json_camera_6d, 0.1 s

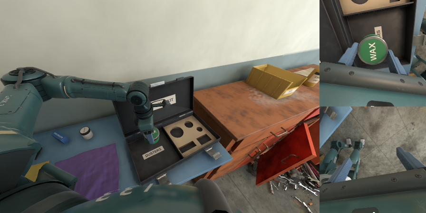R 405 118 225, 0 75 66, 100 6 -7, 110. L -37 114 494, 14 74 66, 8 65 -75, 68. Base. Head 20 41. Camera 530, 0 -75 -66
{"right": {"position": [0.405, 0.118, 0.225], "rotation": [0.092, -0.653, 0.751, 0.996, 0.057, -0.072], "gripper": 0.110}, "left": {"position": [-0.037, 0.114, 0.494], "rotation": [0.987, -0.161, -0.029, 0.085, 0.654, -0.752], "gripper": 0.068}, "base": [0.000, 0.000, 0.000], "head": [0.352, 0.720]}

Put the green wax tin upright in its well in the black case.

{"right": {"position": [0.406, 0.118, 0.225], "rotation": [0.092, -0.653, 0.751, 0.996, 0.058, -0.072], "gripper": 0.110}, "left": {"position": [0.011, 0.098, 0.514], "rotation": [0.986, -0.165, -0.032, 0.085, 0.656, -0.750], "gripper": 0.062}, "base": [0.000, 0.000, 0.000], "head": [0.350, 0.720]}
